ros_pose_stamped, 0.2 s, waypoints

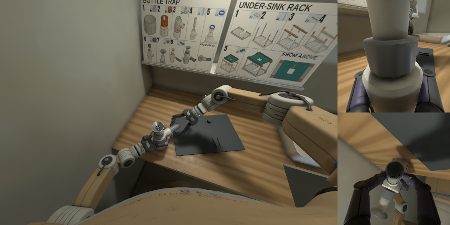R 419 -78 94, -10 74 -66, -81 -45 -38, 24, tips 0 -20 145, 0 21 146. L 398 -38 91, 48 -87 -4, -87 -48 0, 31, tips 0 24 145, 0 -24 145. Base. Camera 93 -10 639, 63 -8 -77, -12 -99 0
right_pose: {position: {x: 0.4193, y: -0.0783, z: 0.0945}, orientation: {x: -0.819, y: 0.399, z: 0.231, w: 0.342}}
right_gripper: {position: 0.0242}
right_thumb: {thumb_x: 0.0000, thumb_y: -0.0200, thumb_z: 0.1450}
right_index: {index_x: 0.0000, index_y: 0.0207, index_z: 0.1458}
left_pose: {position: {x: 0.3979, y: -0.0379, z: 0.0909}, orientation: {x: 0.621, y: -0.366, z: 0.597, w: 0.352}}
left_gripper: {position: 0.0310}
left_thumb: {thumb_x: 0.0000, thumb_y: 0.0236, thumb_z: 0.1450}
left_index: {index_x: 0.0000, index_y: -0.0240, index_z: 0.1453}
base: {forward: 0.0000, left: 0.0000, turn_left: 0.000}

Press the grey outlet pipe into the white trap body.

right_pose: {position: {x: 0.4170, y: -0.0754, z: 0.0950}, orientation: {x: -0.818, y: 0.395, z: 0.237, w: 0.344}}
right_gripper: {position: 0.0092}
right_thumb: {thumb_x: 0.0000, thumb_y: 0.0093, thumb_z: 0.1304}
right_index: {index_x: 0.0000, index_y: -0.0221, index_z: 0.1202}
left_pose: {position: {x: 0.3979, y: -0.0389, z: 0.0914}, orientation: {x: 0.621, y: -0.365, z: 0.598, w: 0.352}}
left_gripper: {position: 0.0165}
left_thumb: {thumb_x: 0.0000, thumb_y: -0.0061, thumb_z: 0.1308}
left_index: {index_x: 0.0000, index_y: 0.0197, index_z: 0.1219}
base: {forward: 0.0002, left: 0.0000, turn_left: 0.000}
